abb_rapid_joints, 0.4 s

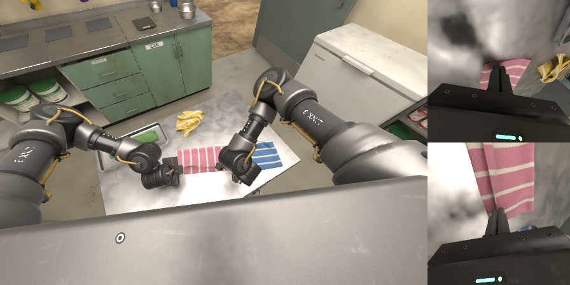R joints 77 -2 -139 124 -74 -62 135, 365 -119 864, 47 6 -88, 88 0 47, 2. L joints 70 22 -124 124 -45 -65 80, 382 126 864, 45 -21 -87, 89 0 46, 2. Torso joints 855. Base. Head -7 60. Camera 116 3 1535, 49 -7 -87, -12 -99 1
T_ROB_R: MoveAbsJ [77.4,-2.0,-139.4,124.4,-73.7,-61.6,135.0], vmax, fine, tool0;
T_ROB_R: g_MoveTo 1.9;
T_ROB_L: MoveAbsJ [70.4,22.2,-124.1,124.0,-44.9,-65.4,80.1], vmax, fine, tool0;
T_ROB_L: g_MoveTo 2.3;
Set_torso [855.0];
Set_base [0.0,0.0,0.0];
Set_head [-7.0,60.2];

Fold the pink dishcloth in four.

T_ROB_R: MoveAbsJ [77.5,-2.3,-139.5,124.5,-74.1,-61.5,135.7], vmax, fine, tool0;
T_ROB_R: g_MoveTo 16.9;
T_ROB_L: MoveAbsJ [70.2,22.4,-124.1,124.2,-44.3,-66.0,79.5], vmax, fine, tool0;
T_ROB_L: g_MoveTo 17.3;
Set_base [0.1,0.0,0.0];
